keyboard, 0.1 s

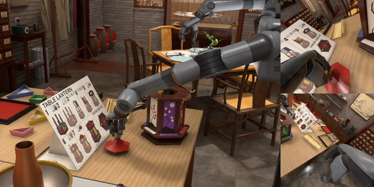R 298 312 1879, 1 100 0, -100 1 -9, 41, tips 17 18 123, 26 75 125, 6 75 125, -13 40 66. L -83 633 1245, 1 100 1, 57 0 -82, 12, tips 16 -33 123, 25 -62 125, 6 -61 124, -13 -41 60. Base. Camera 712, 1 33 94, 100 -3 0

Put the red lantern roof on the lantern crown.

L> a1 r28 x12
